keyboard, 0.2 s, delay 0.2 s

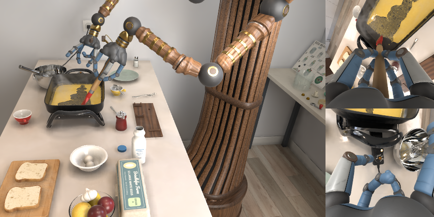R -446 704 1770, -27 88 -38, -81 0 58, 55, tips 0 -37 179, 141 0 160, 0 38 178, 26 0 113. L -252 586 1320, -50 86 -9, -9 5 99, 20, tips 0 20 178, 20 1 179, 0 -20 178, -19 0 178. Base. Camera 844, 4 49 87, 100 -8 0

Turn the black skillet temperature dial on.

R> x1 L> d3 r8 w14 i1 l6 x15 thumb 0 0 -1
